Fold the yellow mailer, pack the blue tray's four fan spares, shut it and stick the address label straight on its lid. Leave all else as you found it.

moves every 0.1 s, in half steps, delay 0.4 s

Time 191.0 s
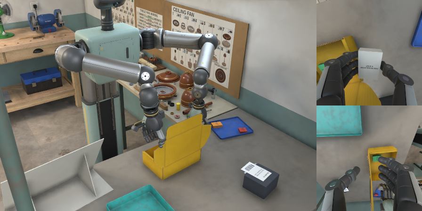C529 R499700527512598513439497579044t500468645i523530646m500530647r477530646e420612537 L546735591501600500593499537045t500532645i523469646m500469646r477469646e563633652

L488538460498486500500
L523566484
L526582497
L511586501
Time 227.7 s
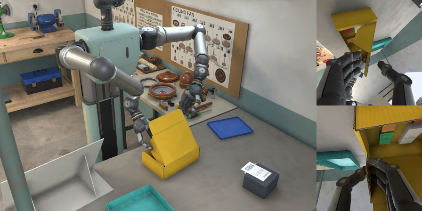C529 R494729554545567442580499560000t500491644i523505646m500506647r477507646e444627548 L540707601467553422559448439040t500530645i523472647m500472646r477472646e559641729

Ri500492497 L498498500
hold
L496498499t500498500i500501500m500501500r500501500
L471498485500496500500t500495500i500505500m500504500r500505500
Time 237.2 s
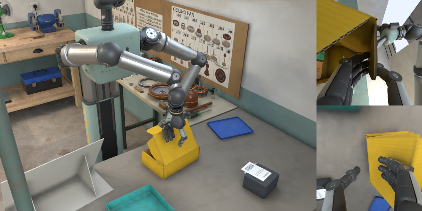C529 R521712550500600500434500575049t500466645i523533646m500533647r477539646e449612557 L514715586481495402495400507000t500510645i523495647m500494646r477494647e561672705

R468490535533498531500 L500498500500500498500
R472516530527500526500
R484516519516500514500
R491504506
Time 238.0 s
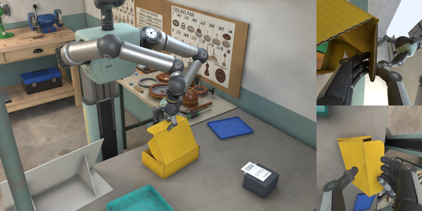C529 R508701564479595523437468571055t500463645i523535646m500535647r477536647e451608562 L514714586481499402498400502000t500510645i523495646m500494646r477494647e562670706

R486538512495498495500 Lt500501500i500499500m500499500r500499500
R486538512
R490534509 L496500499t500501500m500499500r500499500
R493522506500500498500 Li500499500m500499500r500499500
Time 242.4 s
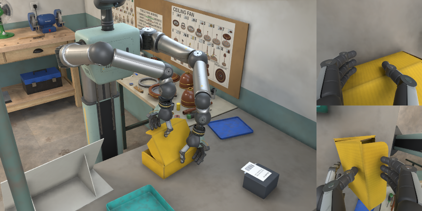C529 R504715568492599508433489573054t500463645i523535646m500535646r477536647e441611551 L540750555479597489413476457062t500540645i523461647m500461647r477461647e550648632

R503522495489500490500r500498499
R506522492r500497499
R510520489500500502500m500499500
R511514485505500505500i500500501
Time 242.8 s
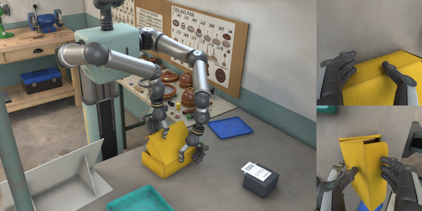C529 R502721570507599492433511573055t500463645i523535646m500536646r477537647e439612549 L539749555479597489413476457062t500540645i523461647m500461647r477461647e550648632

R511512485508500506500
R509508487508500506500r500497500
R506504492m500498500
Ri500498500r500496500
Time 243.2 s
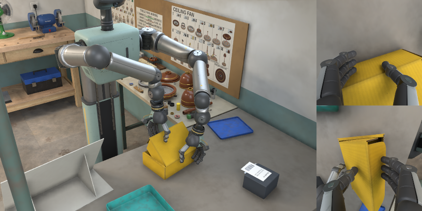C529 R504725568507599492433511573056t500463645i523536646m500536647r477536646e440614549 L540750555479597489413476457062t500540645i523461647m500461647r477461647e550648632

hold
Rm500497500
R500502498i500497499 Lt500501500
R498508500492500494500t500499500r500496500
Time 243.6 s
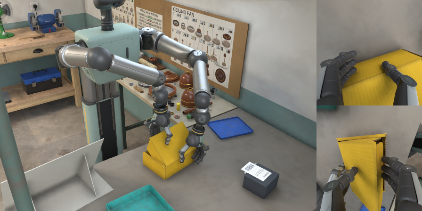C529 R506726566504600496432506573056t500463645i523537647m500537647r477537647e441616549 L540750555479597489413476457062t500540645i523461647m500461647r477461647e550648632

R497516503484498487500m500497500r500496500
R492522508481498482500i500498500r500496500
R488524511481500480500
R486524512481500482500
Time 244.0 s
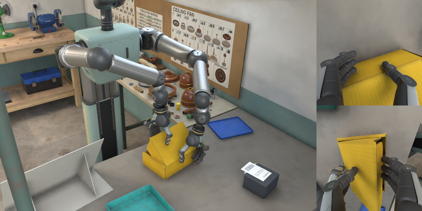C529 R506726566505600495433507573056t500463645i523536647m500536647r477536647e441616549 L540750555479597489413476457062t500540645i523461647m500461647r477461647e550648632

R488526511482500486500
R490522509489500490500t500502500
R490516509498500499500m500499500r500498500e507508502
R492512508508500506500t500503500i500499500e502506500 L496498501500500498500
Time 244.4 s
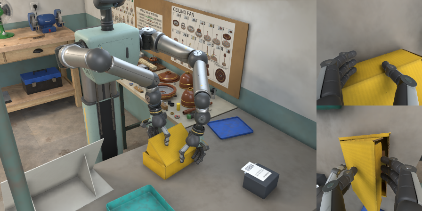C529 R504731568519596480434528570056t500461645i523535646m500535647r477534647e441618548 L540750555479597489413476457062t500540645i523461647m500461647r477461647e550648632

R491512506514500515500t500502500
R493516506519500518500t500506500i500498500m500497500
R495520503519500518500t500508499r500496499 Lt500502500
R495516503519500518500
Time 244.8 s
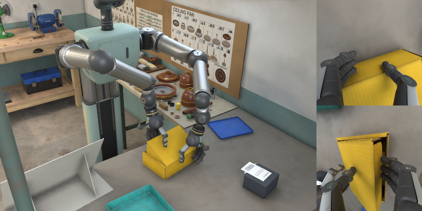C529 R502735570522595477435531569059t500459645i523535647m500535647r477535647e443619549 L540750555479597488413476457062t500540645i523461647m500461647r477461647e550648632

R493512504521500519500i500496499m500496499
R493512504519500520500t500508499r500496499 L499498502
R495512503517500516500t500508499m500496499
R495510503513500511500t500506500i500498500m500498500r500497500
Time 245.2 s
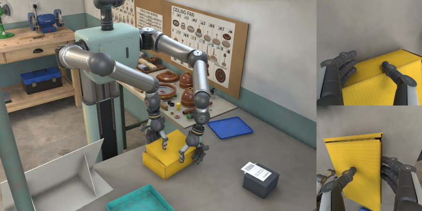C529 R501738571510599489432514572058t500459645i523535647m500535647r477535647e443622548 L540750555479597488413476456062t500540645i523461647m500461647r477461647e550648632

R494510501t500500501i500504501m500504501r500504501
Ri500504501
Rt500498501
R496504501503500503500t500498501
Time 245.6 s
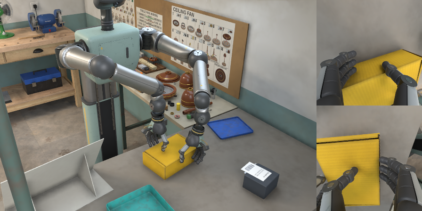C529 R501740572499600501432499573049t500464644i523532646m500531646r477531646e444625549 L540750555479597488413476457063t500541645i523461647m500461647r477461647e550648632

hold
Lt500500501
R496504501t500501501i500498500m500498500r500498500 Lt500499500i500502500m500502500r500502500
R496498501t500505501i500495500m500494500r500494500 L503498497t500495500i500505500m500505500r500505500
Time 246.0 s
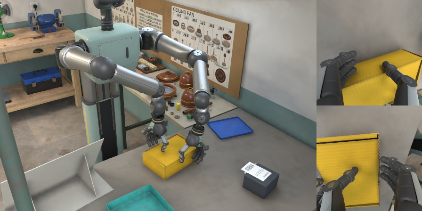C529 R501740572499600501432498573054t500464644i523535647m500535647r477535647e444626548 L540750555479597488413476457063t500541645i523461647m500461647r477461647e550648632

R496492501t500508501i500491500m500491500r500491500 L511496495t500492500i500509500m500509500r500509500
R496482501t500512500i500489500m500489500r500489500 L517488496500500500500t500489500i500511500m500511500r500511500
R500472498500500500500i500492500r500493500 L523476502500496500500t500488500i500512500m500512500r500512500
R510466489495500497500t500507498i500496499m500496499r500496499 L537448532497476503500t500488500i500507500m500511500r500511500
R519462479492500494500t500502500i500499500m500498500r500498500 L547422562494454508500t500495500i500506500m500506500r500505500
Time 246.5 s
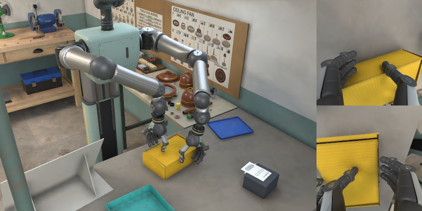C529 R500740572498600502432498573050t500465645i523533647m500533647r477532647e444625549 L541750555479597488413476457058t500539645i523464647m500464647r477463647e550648631

R527462477492500492500t500503500i500496500m500496500r500496500 L555410579494446510500t500494500i500504500m500504500r500504500
R527462477492500492500t500506498i500497499m500496499r500497499e502472510 L554412575492444510500t500497499i500503499m500502499
R526462471490500492500t500514496i500493498m500492498r500493498e502474510 L555424554485442508500t500493498i500504499m500504499r500504499
R525464469489500490500t500501500i500498500m500499500r500498500e500480506 L557436531479440507500t500499500i500501500m500501500r500501500
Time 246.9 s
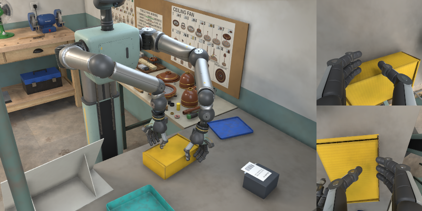C529 R502734569500600500432500573031t500475645i523524646m500524647r477524646e443621549 L547742558479597484420474446033t500527645i523475647m500477647r477476647e559644644

R524464471491500490500t500502500i500499500m500498500r500498500 L559456495470438504500t500497500i500501500m500501500r500501500
R523462469491500490500t500495502i500501501m500502501r500502501 L566470467459434500500t500501500i500499500m500499500r500499500
R524464471490500492500 L567478456454432499500t500500501m500499500
R522466474490500492500 L569484454454432497500
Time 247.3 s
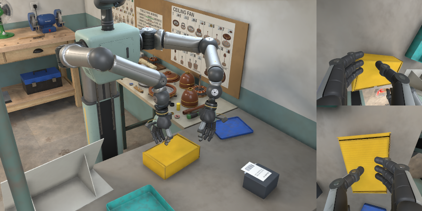C529 R509726564506600493432509573018t500483643i523519645m500518646r477519645e443615550 L560724572484593466452463421025t500522644i523479646m500480646r477480646e569641671

R514478484 L568512450452432498500
L565544448452430498500
L565560448454430497500e480580462
L562558453456436497500e475576440
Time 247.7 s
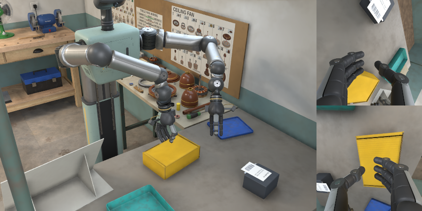C529 R514719558512598487433518572021t500480644i523520646m500519646r477520646e442612551 L573718566504581441488442420025t500522644i523479646m500480646r477479646e570646683

R496498501 L535538475472460497500
L507512494
L496498501497496497500
hold
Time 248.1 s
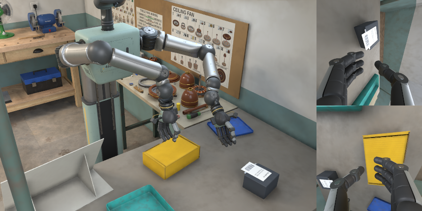C529 R516716556514598485433521571023t500479645i523520646m500519647r477520646e442611551 L592726554545554429526416452025t500522645i523479646m500479646r477479646e566663678

hold
L498500499
hold
hold
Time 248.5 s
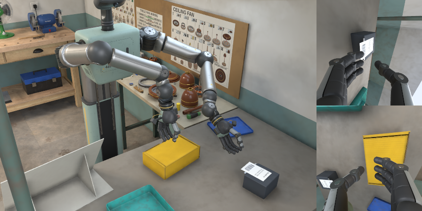C529 R516716556514598484433521571023t500479645i523520646m500519647r477520646e442610551 L595729552554547431530412463025t500522645i523479646m500479646r477479646e565665676

L496498499
hold
L498498500
hold
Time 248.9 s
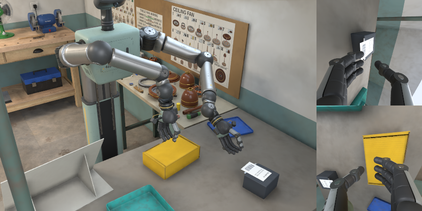C529 R516716556514598485433521571023t500479645i523520646m500519647r477520646e442610551 L595729552555547431529412463025t500522645i523479646m500479646r477479646e565666676

hold
L503536489487500489500
L509574477472498480500
L511580477470498479500
L515562478474498478500
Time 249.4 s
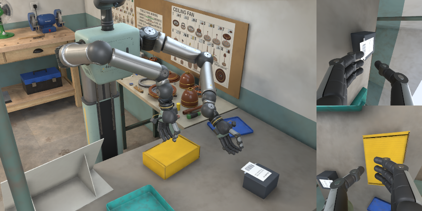C529 R516716556514598485433521571023t500479645i523520646m500519647r477520646e442610551 L595729552555547431529412463025t500522645i523479646m500479646r477479646e565666676

L516538475481500482500
L517520471487500491500
L520504472
L515500478
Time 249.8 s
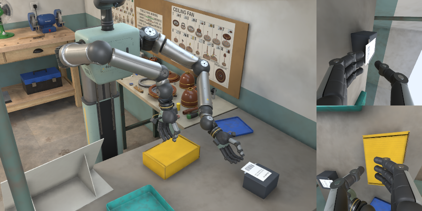C529 R516716556514598485433521571023t500479645i523520646m500519647r477520646e442610551 L598743547560528425518404479025t500522645i523479646m500479646r477479646e556680664

L511498485
L504498493
L500498498
L498496500500500498500
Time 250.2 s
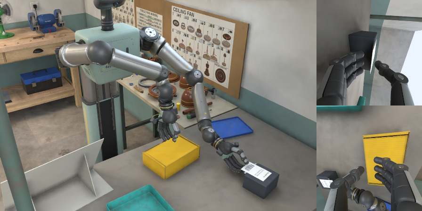C529 R516716556514598485433521571023t500479645i523520646m500519647r477520646e442610551 L603746541561518423512402486025t500522645i523479646m500479646r477479646e549685655

hold
L496498501
Lt500497499i500501500m500501500r500501500
L496494501t500494499i500504500m500505500r500504500
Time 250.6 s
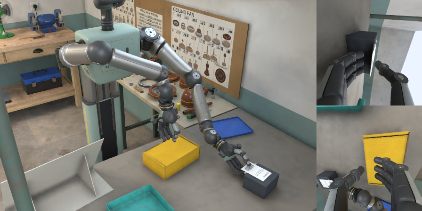C529 R516716556514598485433521571023t500479645i523520646m500519647r477520646e442610551 L604747539561518423512402486025t500522645i523479646m500479646r477479646e548686654

L498490500
L499490502t500495500i500504500m500505500r500504500
L496492501t500496500i500504500m500505500r500504500
Lt500496500i500504500m500505500r500504500
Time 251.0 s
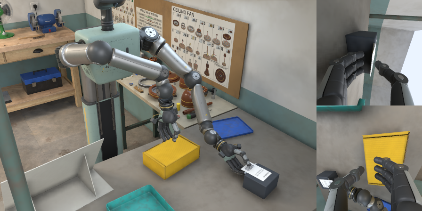C529 R516716556514598485433521571023t500479645i523520646m500519647r477520646e442610551 L604747539561517423511402487024t500521645i523479646m500480646r477479646e548686654

Lt500495500i500504500m500505500r500504500
Li500504500m500505500r500504500
Lt500496500i500504500m500505500r500504500
Lt500496500i500504500m500505500r500504500
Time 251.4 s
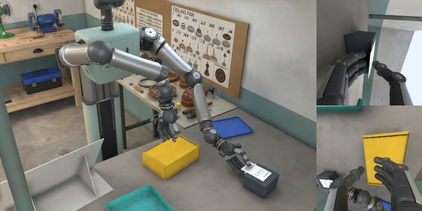C529 R516716556514598485433521571023t500479645i523520646m500519647r477520646e442610551 L604745539561517423511402486013t500516645i523484646m500486646r477484646e549685654

Lt500496500i500504500m500505500r500504500
Lt500500501i500504500m500504500r500504500
Lt500501500i500504500r500504500
Li500504500m500501500r500505500
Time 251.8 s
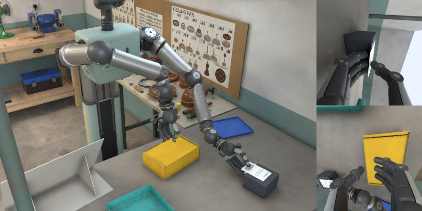C529 R516716556514598485433521571023t500479645i523520646m500519647r477520646e442610551 L604745539561517423511402486003t500511645i523488646m500491647r477489646e549685654

Lt500497499i500500499m500502499r500500499
Lt500492497i500501499m500503498r500501499
Lt500489495i500502498m500506497r500502498
L499494502t500489495i500503499r500503499
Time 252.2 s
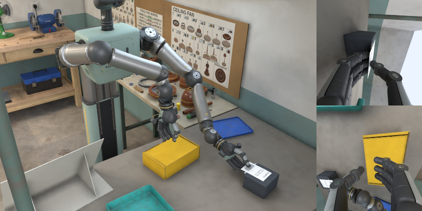C529 R516716556514598485433521571023t500479645i523520646m500519647r477520646e442610551 L604745539561517423511402487000t500511645i523493646m500494647r477493646e549685654

L497494503m500507497
Lm500508497
L497496503t500492497
hold
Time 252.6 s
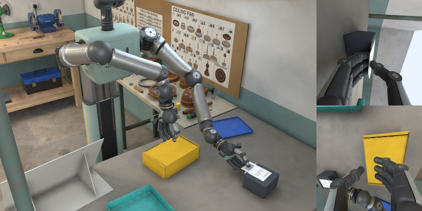C529 R516716556514598485433521571023t500479645i523520646m500519647r477520646e442610551 L604745539561517423511402487000t500509644i523494645m500494647r477495645e549685654

Lm500509496
R508500482 L497494503i500502500m500510496
R526506448500500498500 L495490505i500502499
R527508444 L494486508502500501500i500503499m500511496r500501500
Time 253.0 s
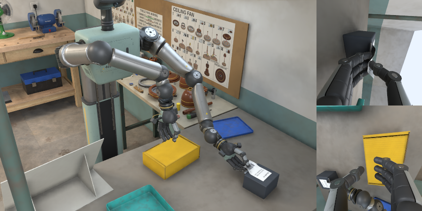C529 R516716556514598485433521571023t500479645i523520646m500519647r477520646e442610551 L604745539561517423511402486000t500507644i523496645m500493647r477497645e549685655

R513504472 L490478511505500503500i500505498m500512495
L486466518508500506500i500502500
R495496503 L481458521511500510500r500501500
L481446521515500511500t500493497
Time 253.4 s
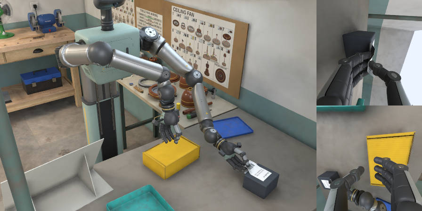C529 R520718549514598484433521572023t500479645i523520646m500519647r477520646e444613552 L604744540561518423511402486000t500506644i523495646m500493648r477497645e550684656

L477434522518502514500
L479426522520502515500m500512494r500501499
L481422521523502517500e531438533
L459434525520500515500
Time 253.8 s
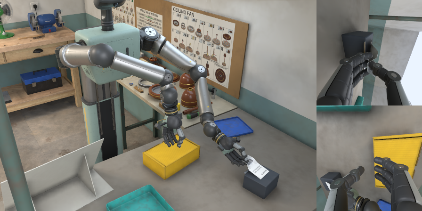C529 R521718547515598484433521571023t500479645i523520646m500519647r477520646e444613552 L601738543560527425517404479000t500506644i523498645m500493648r477497645e559675665

L421460530515500511500
L397484532510502508500
L391492532508502506500
L390492530508502506500
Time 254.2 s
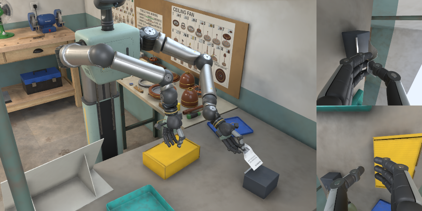C529 R521718547515598484433521571023t500479645i523520646m500519647r477520646e444613552 L597723548556545430528411465000t500506644i523498645m500493648r477498644e566663675

R498498500 L387494533510500506500
L387494533510500506500
L384498532510502508500i500500499m500513494
L394502529508500506500
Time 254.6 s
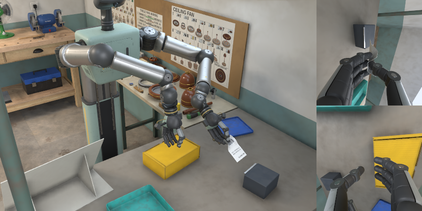C529 R521718547515598484433521571023t500479645i523520646m500519647r477520646e444614552 L575719555552553433533415458000t500506644i523498645m500493648r477498644e566664678

L409504525508500506500
L421506522508500506500
L433506519e416608462
L443504512505500503500e391632478
